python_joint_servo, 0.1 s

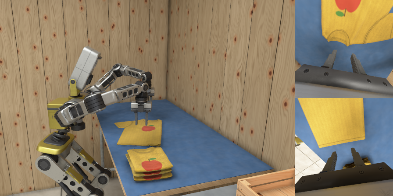R joints 121 35 -103 87 -65 96 -40, 466 -168 138, 0 0 -100, 100 0 0, 45. L joints 137 31 -128 88 -60 92 -48, 465 228 139, 0 20 -98, -100 0 0, 45. Torso joints 224. Base. Camera 587 -1436 611, -7 97 -25, 100 7 1
right.servo_j([2.116, 0.613, -1.805, 1.523, -1.138, 1.677, -0.693])
right.gripper.move(0.045)
left.servo_j([2.383, 0.549, -2.232, 1.534, -1.041, 1.606, -0.845])
left.gripper.move(0.045)
torso.move(0.224)
base.move(0.000, 0.000, 0.000)

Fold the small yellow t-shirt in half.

right.servo_j([2.112, 0.640, -1.809, 1.588, -1.143, 1.655, -0.659])
left.servo_j([2.370, 0.602, -2.205, 1.593, -1.061, 1.587, -0.814])
